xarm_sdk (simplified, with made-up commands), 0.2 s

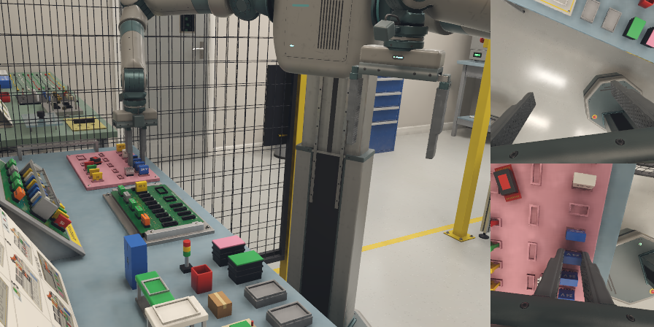R 291 -513 36, 0 0 -100, -86 51 0, 28. L 542 333 299, 0 0 -100, 0 -100 0, 128. Base. Camera 1381 531 514, -82 -48 -30, -52 86 4
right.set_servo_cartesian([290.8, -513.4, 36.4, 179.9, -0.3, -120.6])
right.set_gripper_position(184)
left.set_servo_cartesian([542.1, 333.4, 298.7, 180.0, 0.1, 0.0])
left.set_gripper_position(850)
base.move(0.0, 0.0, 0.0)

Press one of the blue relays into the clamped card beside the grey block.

right.set_servo_cartesian([291.0, -513.4, 40.3, 180.0, -0.3, -120.6])
right.set_gripper_position(0)
left.set_servo_cartesian([542.1, 333.3, 298.7, 179.9, 0.2, 0.0])
base.move(0.0, -0.2, 0.0)
